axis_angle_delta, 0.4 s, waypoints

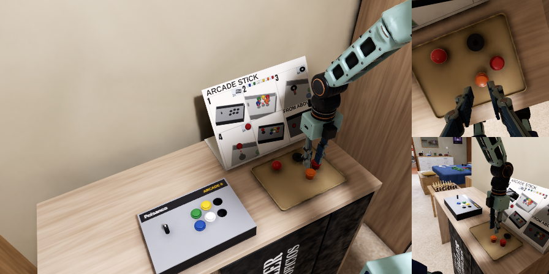R 476 80 97, -1 1 -100, 16 -99 -1, 30. Base. Camera -114 461 817, 74 -6 -67, -17 -98 -10

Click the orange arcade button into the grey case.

position: 0.0 -0.4 -4.6; rotation: -0.99 -0.17 0.00 0.3
